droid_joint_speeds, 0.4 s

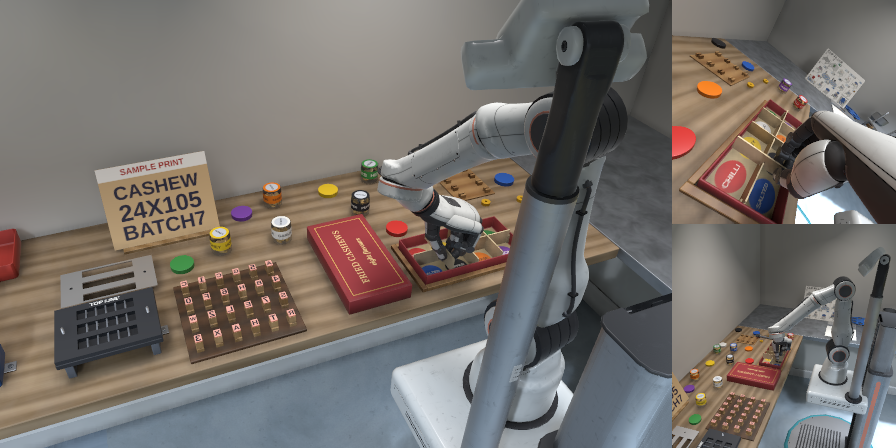R joints -14 -3 137 -66 76 108, 418 -67 57, 1 -6 -100, 1 -100 6, 0, tips 22 57 176, 33 75 178, 9 75 177, -14 61 80, -31 59 72. Torso joints 443. Camera -435 537 914, 74 -29 -61, -35 -93 1

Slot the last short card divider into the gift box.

[0.00, 0.07, 0.04, -0.01, -0.11, 0.11, 1.00, 0.000, 0.000, 0.000, 0.000, 0.000, 0.000, 0.000, 0.000, 0.000, 0.000, 0.000, 0.000, 0.000, 0.000, 0.000, 0.000]
